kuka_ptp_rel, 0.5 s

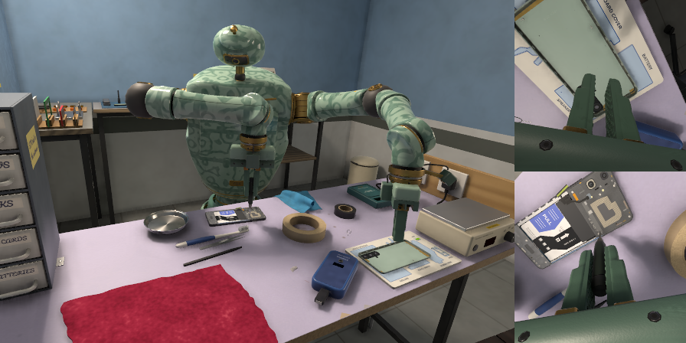R joints 119 7 -94 88 -115 106 50, 525 27 89, 1 0 -100, 5 100 0, 11. L joints 127 34 -124 57 -92 85 59, 711 342 71, 13 2 -99, 91 -40 11, 12. Torso joints 140. Base. Camera 1282 -34 419, -94 9 -34, 8 100 5

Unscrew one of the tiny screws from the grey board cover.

R: PTP_REL {A1 3.88, A2 -0.46, A3 -4.71, A4 0.08, A5 6.52, A6 -5.39, A7 -55.74}
R: GRIP(0.0)
L: PTP_REL {A1 0.04, A2 0.02, A3 0.00, A4 0.06, A5 -0.02, A6 0.01, A7 0.03}
